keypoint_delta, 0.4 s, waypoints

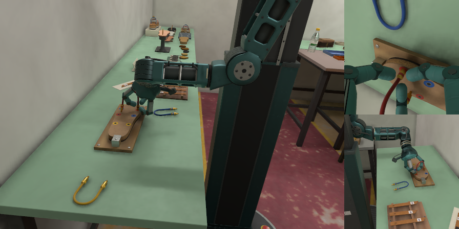R -101 413 838, -31 87 38, -42 23 -88, 20, tips 0 -19 136, 15 9 135, -16 9 136. Base. Camera 458, 3 46 89, 100 -6 0

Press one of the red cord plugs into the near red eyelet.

R504482512483508479501508457t500496501i505503502m496503501 B501500500
